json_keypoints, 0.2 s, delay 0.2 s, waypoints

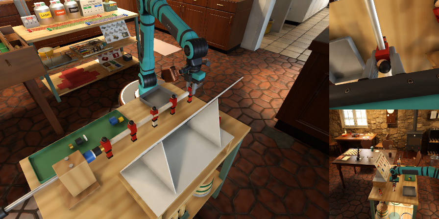R 633 294 127, 0 0 -100, 70 72 0, 21. Base. Camera 1394 177 672, -75 -2 -66, -2 100 0
{"arm": {"points": [633.7, 294.1, 247.0, 619.0, 279.1, 127.0, 647.9, 308.7, 126.9]}, "base": [0.0, 0.0, 0.000]}

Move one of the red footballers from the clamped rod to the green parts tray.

{"arm": {"points": [550.3, 373.5, 247.8, 539.4, 362.2, 127.8, 561.6, 384.8, 127.9]}}
